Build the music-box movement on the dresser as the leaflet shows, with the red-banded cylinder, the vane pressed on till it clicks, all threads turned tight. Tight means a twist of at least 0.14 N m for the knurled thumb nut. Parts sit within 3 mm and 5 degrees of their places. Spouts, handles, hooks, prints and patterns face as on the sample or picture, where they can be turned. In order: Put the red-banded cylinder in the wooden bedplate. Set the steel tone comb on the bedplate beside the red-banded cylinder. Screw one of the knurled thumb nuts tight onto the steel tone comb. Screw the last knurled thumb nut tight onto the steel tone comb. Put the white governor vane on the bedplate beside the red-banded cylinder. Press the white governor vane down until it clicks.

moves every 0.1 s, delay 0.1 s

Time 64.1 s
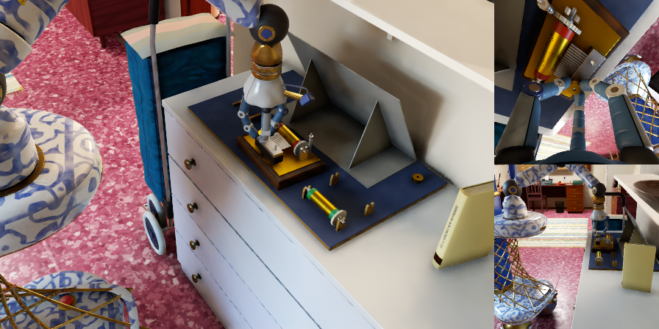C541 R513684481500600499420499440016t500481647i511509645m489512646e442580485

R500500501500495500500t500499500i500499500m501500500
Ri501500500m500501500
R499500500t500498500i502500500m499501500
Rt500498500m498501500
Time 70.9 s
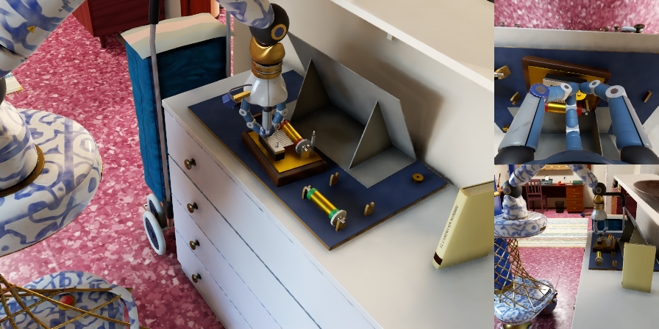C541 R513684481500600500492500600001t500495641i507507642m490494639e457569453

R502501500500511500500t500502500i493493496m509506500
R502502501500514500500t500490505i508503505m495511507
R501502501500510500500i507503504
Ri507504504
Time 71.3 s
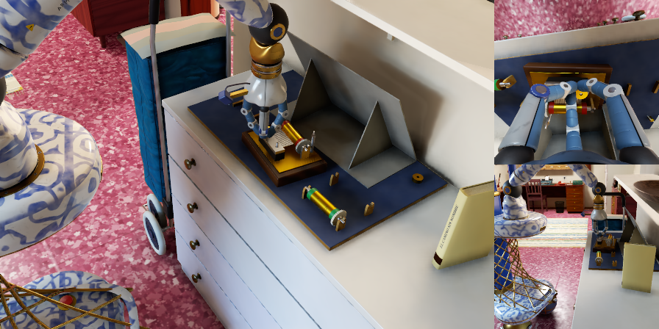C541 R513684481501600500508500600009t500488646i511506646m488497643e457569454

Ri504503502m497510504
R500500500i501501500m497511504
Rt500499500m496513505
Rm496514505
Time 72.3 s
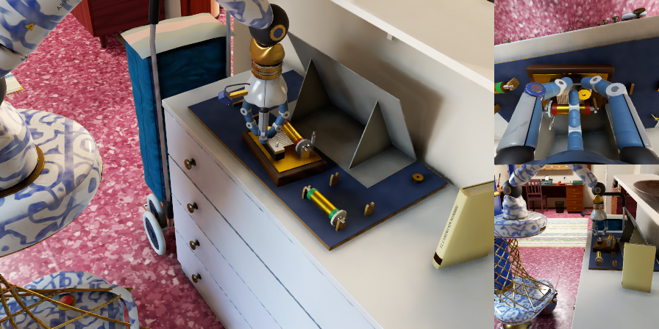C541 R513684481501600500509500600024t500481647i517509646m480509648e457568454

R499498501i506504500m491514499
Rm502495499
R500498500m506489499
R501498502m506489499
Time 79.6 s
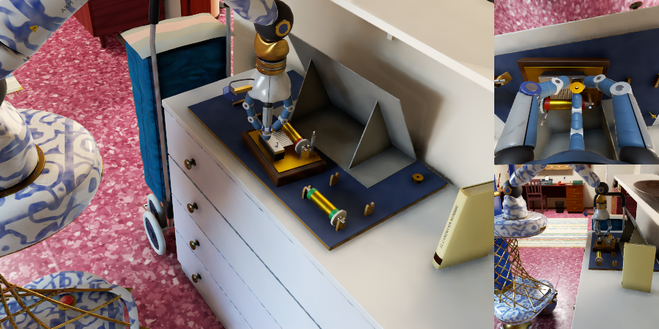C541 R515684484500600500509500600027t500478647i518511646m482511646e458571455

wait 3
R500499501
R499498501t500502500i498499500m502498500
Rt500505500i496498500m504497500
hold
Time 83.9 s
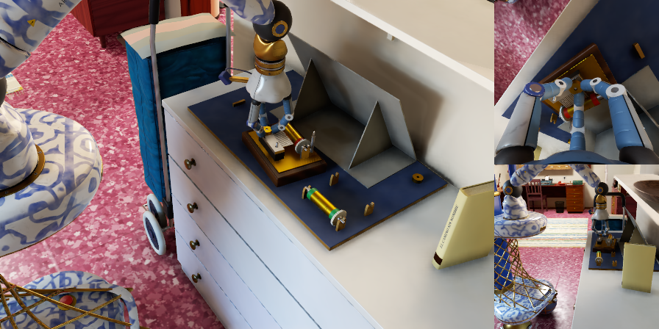C541 R515684485500600500565500576015t500484646i511509645m489511645e455571460

R500500499500487500500t501518491i481495490m512474486
R500500499500484500500t501515493i484496492m510477489
R500500498500485500500t500511495i490497495m509486493
R501500498500491500500t500503498i498498499m504496498
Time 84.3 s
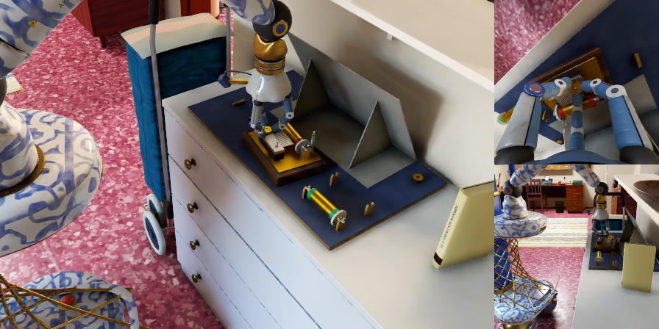C541 R515684485500600500548500588016t500483646i509511644m486509646e456570458

R501500498t500500499i502499501m502501500
Rt500499500i502499500m501501500
Rt500499500i502499500m499501500
Rt500498500i502500499m498501499
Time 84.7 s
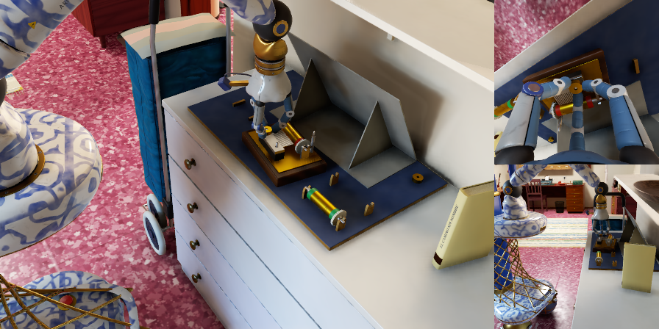C541 R515684485500600500544500590020t500481646i512512646m486511647e456570458

Rt500497500i502500499m497501499
R500499500t500498500i502500499
R499497500m499500500
R499491499
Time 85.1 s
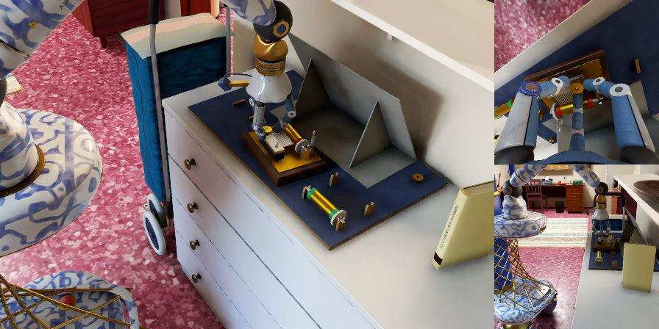C541 R515683485500600500544500590025t500478646i514513645m483512646e456570458

R497485494i502499501m499500501
R492478481i503499502m498499501
R488477466t500499500i504499501
R488489455i503500501
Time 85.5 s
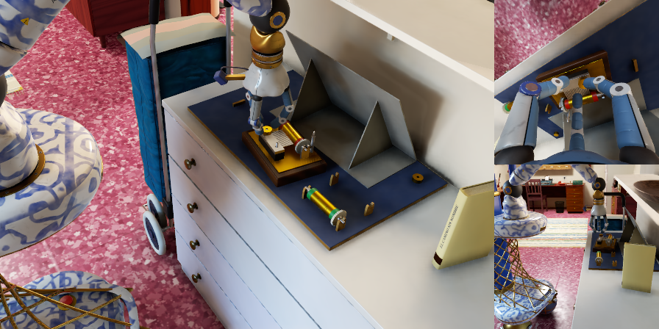C541 R511675477501600500544499590027t500478646i517511646m482511647e451562452

R489501453m499500500
R492505463
R495503476i501500500
R498502489
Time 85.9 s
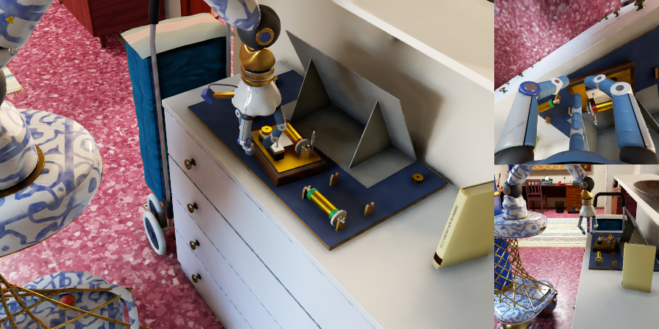C541 R507676461500600501544499590029t500478646i519512646m481511647e450558444

hold
hold
hold
B503498500
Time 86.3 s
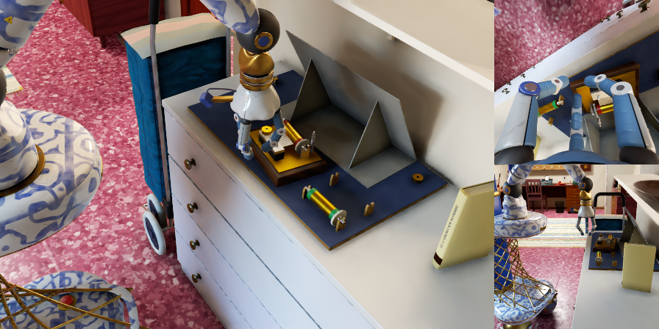C541 R507676460500600500544500590029t500478646i519512646m481511647e450558444

B510493500
B520486500
B528480500
B534476500
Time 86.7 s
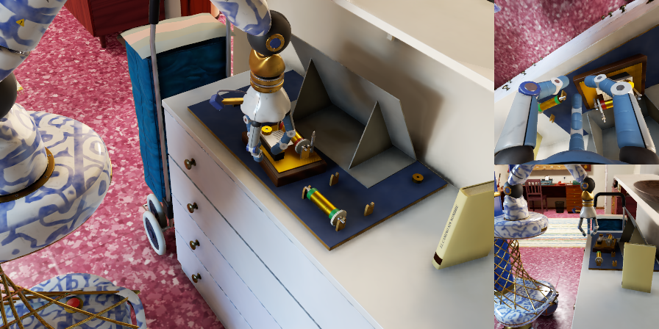C541 R516676457500600500544500590029t500478646i519512646m481511647e458558441

B537474500
B537473500
B534475500
R499499500 B529480500
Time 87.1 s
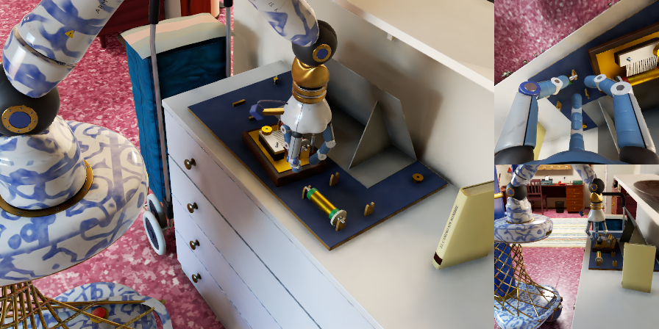C541 R534676449500600500544500590029t500478646i519512646m481511647e477558434

B521486500
B511492500
hold
hold
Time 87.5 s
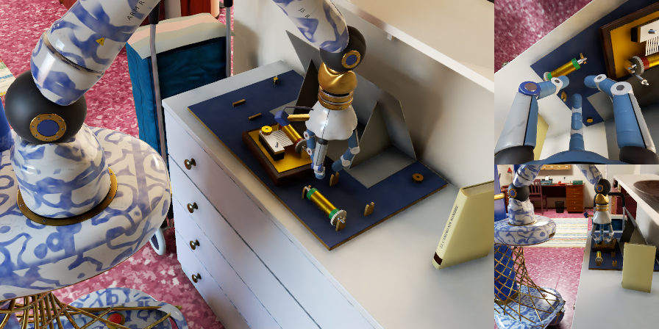C541 R541676447500600500544500590029t500478646i519512646m481512647e483558431

hold
hold
hold
hold
R508503500500498500500
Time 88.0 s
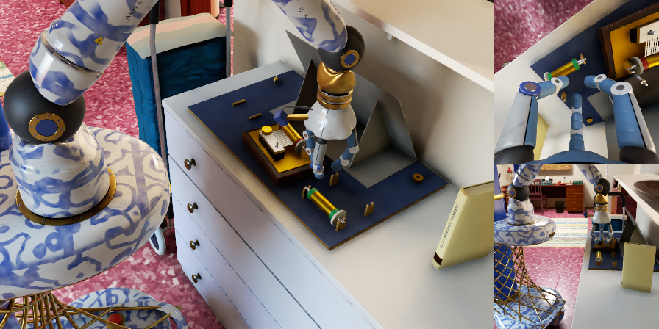C541 R541676447500600500544500590029t500478646i519512646m481512647e483558431

R517507500501494499500
R529513499505483498500
R538516497508471496500
R544515498509463493500
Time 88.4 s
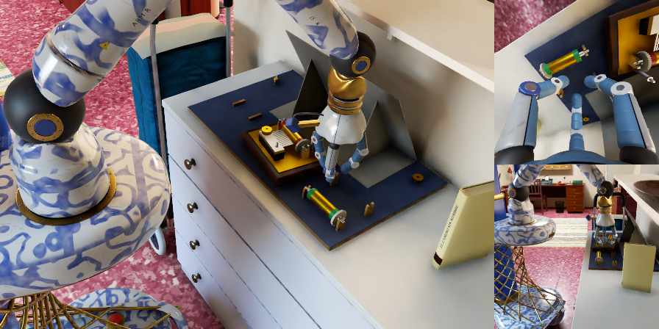C541 R548679447501600503532496595029t500478646i519512646m481511647e489562429

R546513502510459491500
R547512505509459490500
R548511509508461489500
R550511516506470490500
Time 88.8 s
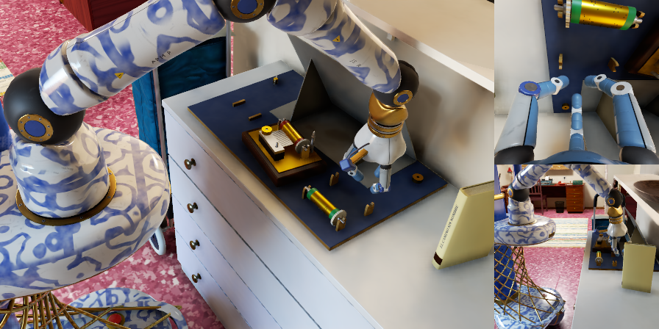C541 R570686448505598520467483593029t500478646i519512646m481511647e504581414

R551511522504481493500
R545510527502490496500
R536507529
R523505524
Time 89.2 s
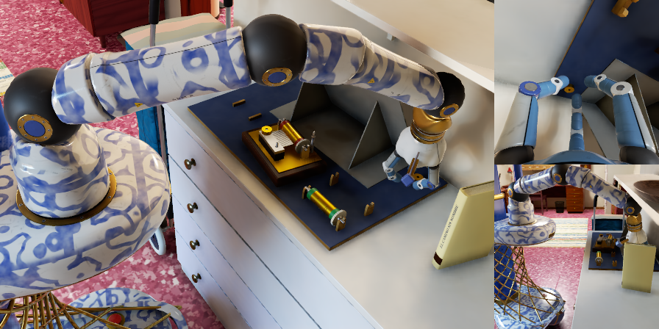C541 R589690456506596527443482580029t500478646i519512646m481511647e512601418

R513505517
R506503509
hold
hold
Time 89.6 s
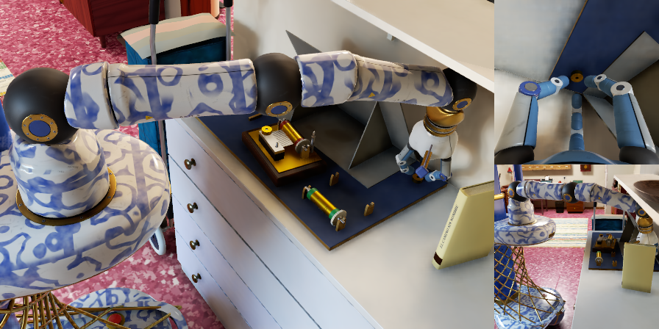C541 R595692464507596527443482580029t500478646i519512646m481511647e513619428

hold
hold
hold
hold
R499500500
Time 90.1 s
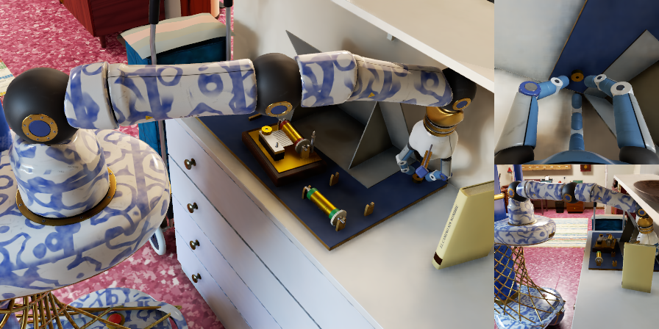C541 R596692464507596527443482580029t500478646i519512646m481511647e513619428

R498502499
R498503498
R499504498
R499504499
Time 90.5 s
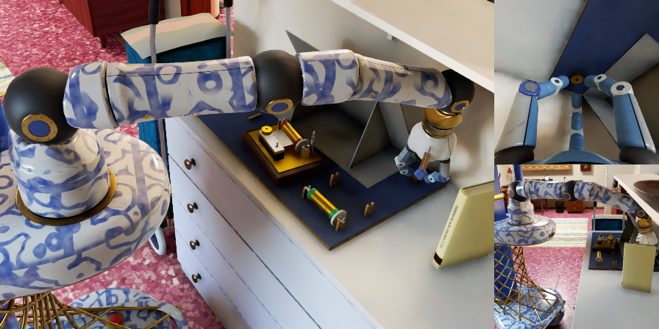C541 R595693463507596527443482580029t500478646i519512646m481511647e513617427

R499505500
R499505500
R500505500
R500504500
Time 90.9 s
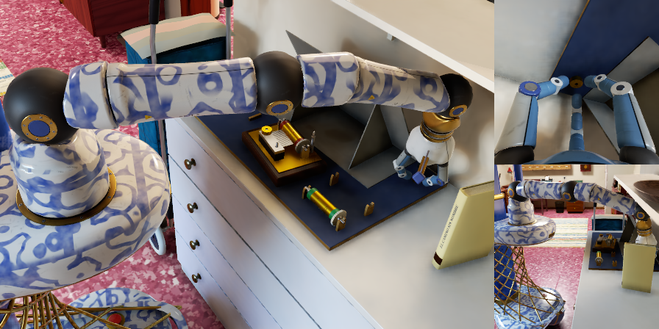C541 R595696463507596527443482580029t500478646i519512646m481511647e513618427

R500503500
R500503500
R500503500
R500502500
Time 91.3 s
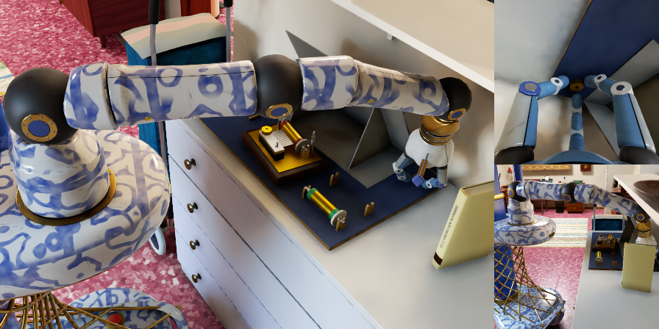C541 R595697463507596527443482580029t500478646i519512646m481511647e513619427

R500500500
hold
Rt500499501
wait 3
R500499500
Rt500502500i498499500m502498500
Rt500505500i496498500m504497500
R500500500t500506500
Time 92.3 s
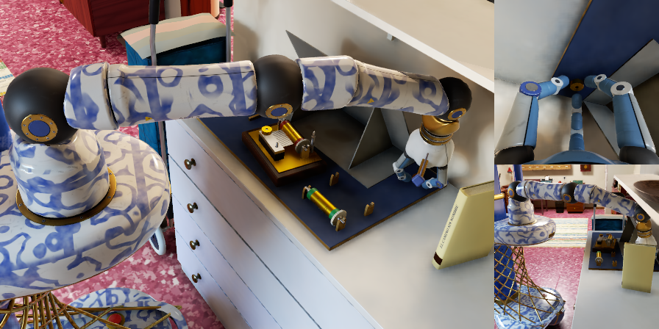C541 R595697463507596527443482580027t500479647i519511646m482511647e513619427

Ri496497500m504498500
Rt500502499i498499499m503499499
Rt500505498i494496497m507496497
Rt500506497i493495496m508495496
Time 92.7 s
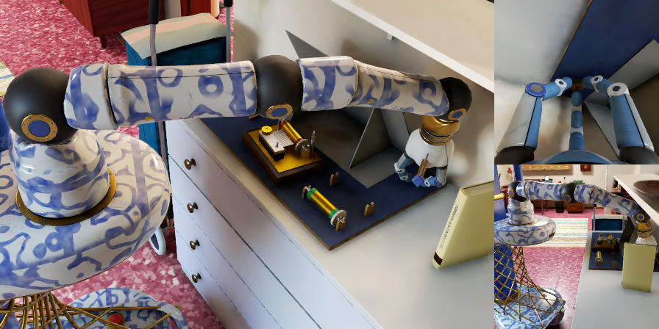C541 R595697463507596527443482580019t500483647i515509646m485509647e513619427

R499500500i494496497m506496497
R498500498t500505498i495497498
R496500496
R492500492
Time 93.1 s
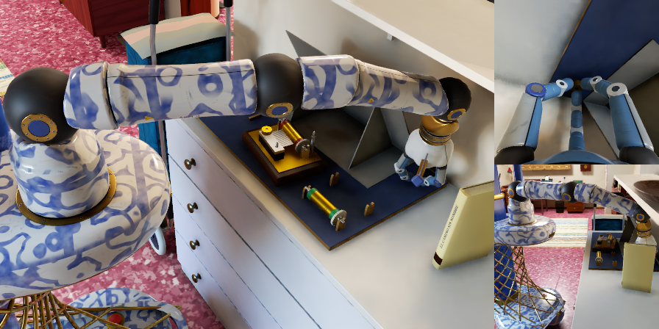C541 R594697463508596527443482580014t500486646i513508645m487507646e513616426

R489500488m506496497
R486500486
R485500485
R485500485
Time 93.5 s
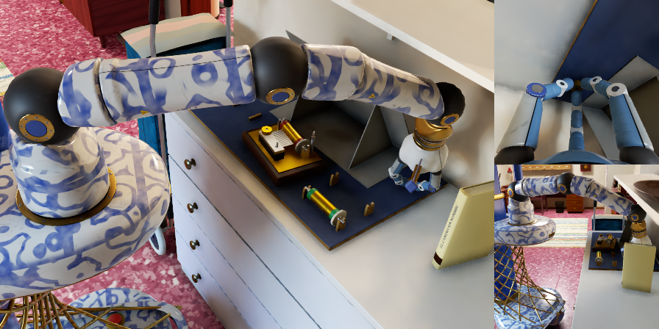C541 R590697458508596527443482580014t500486646i513508645m487508646e513606420

R485500485
R486500486
R488500487
R491500491
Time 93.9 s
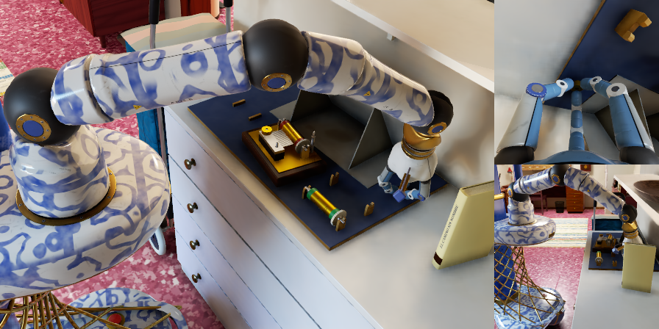C541 R583697452508596527443482580014t500486646i513508645m487508646e511597414

R494500494t500503499i497498499m505497498
Rt500501499i499499499m502499499
R500499499499500501500t500499500i501500500m499500500
R500499500497500501500t500499500i501501500m499501500
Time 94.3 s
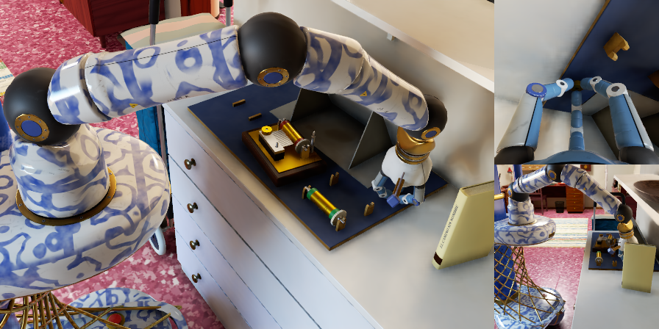C541 R581697449507596527443482580015t500485646i513508645m486508646e510594411

R500499501495500501500t500498500i502501500m498501500
R500500502492500502500t500497500i502501500m497502500
R500501502489500503500t500496500i503502500m497502500
R500501503487500504500i501501500m497502500
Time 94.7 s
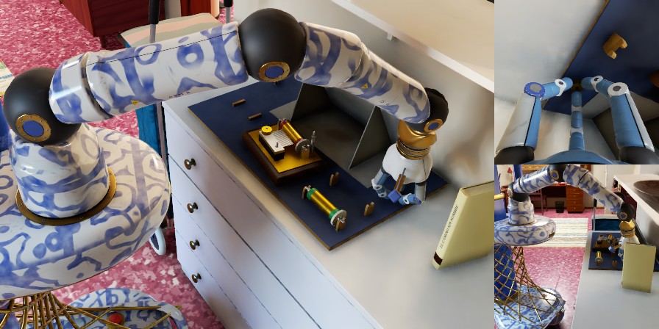C541 R581697449505598518443488582020t500483646i515509645m484509646e510595418

R500500502487500503500t500499500m498501500
R500500502490500502500
R500500501494500502500
R501500500497500501500m501500500
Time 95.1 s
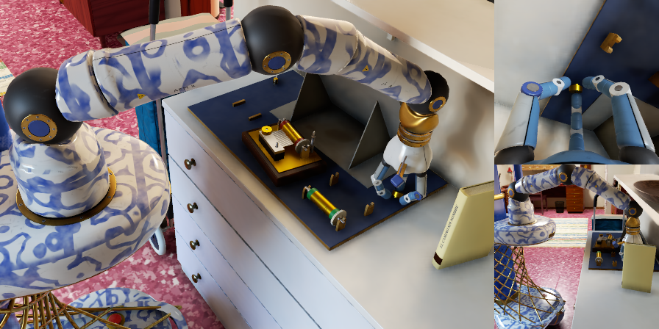C541 R580697450500600502444499583024t500481646i516510645m481510646e510600427

R500500500t500499500
hold
hold
hold
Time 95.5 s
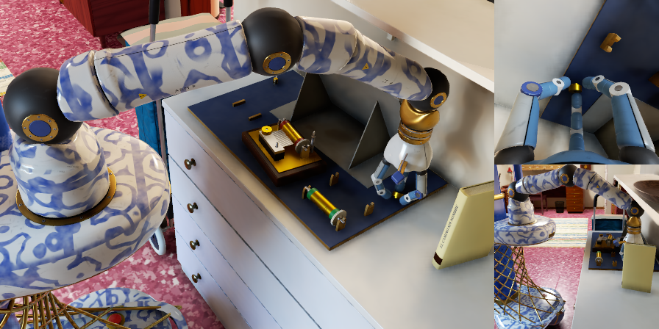C541 R581697450500600500444500583024t500480646i516510645m482510646e510600427

hold
Ri501500500m499500500
Rt500499500
Ri502501501
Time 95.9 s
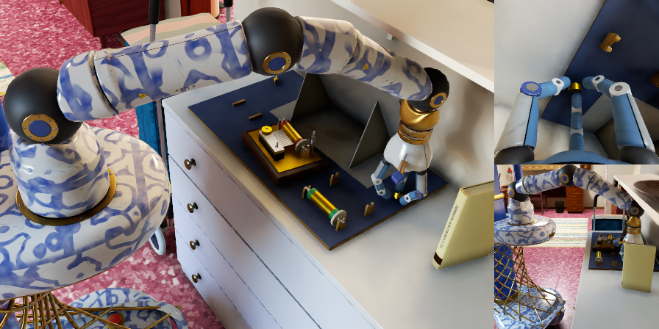C541 R581697450500600500444500583024t500480646i516510645m482510646e510600427

hold
Rt500499501
Rt500493501i506503501m494504501
hold
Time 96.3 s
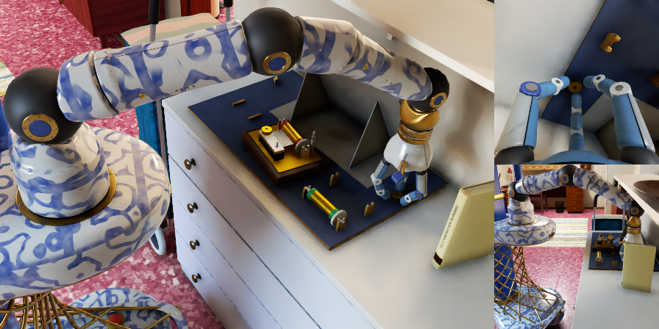C541 R581697450500600500444500583027t500478646i518511646m481511646e510600427

Ri505503500m495503500
hold
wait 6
R500500500t500504500i497498500m504498500
R501501499t500504499i496497499m504497499
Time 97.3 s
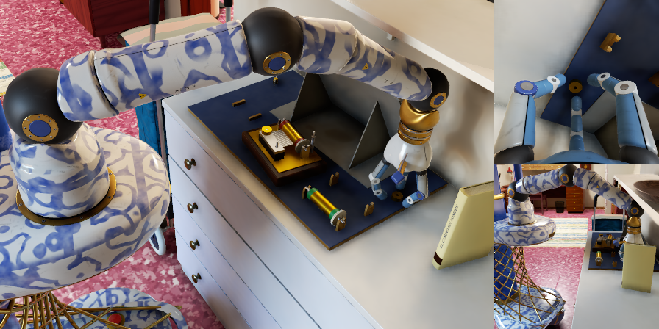C541 R581697450500600500444500583040t500472647i524514646m476514646e510600427

R501503499t500502500i499499500m501499500
R501503499500500499500t500502499i498499499m502499499
R501502499t500507498i493496497m508496497
R500502500t500502500i499499500m502499500
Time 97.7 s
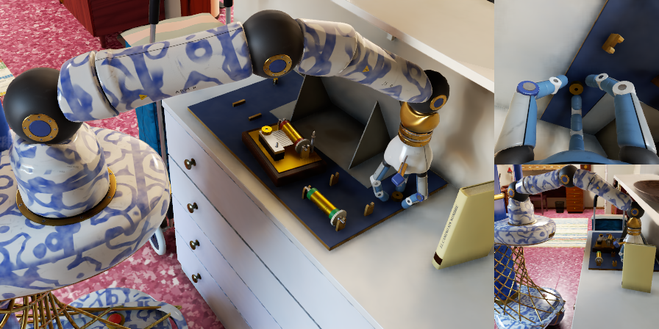C541 R581698449500600500444500583033t500476646i521512646m478512646e511601427

R500502500t500505498i494497498m506497498
R500500500t500496501i503502502m497502502
Rt500496502
Rt500494503
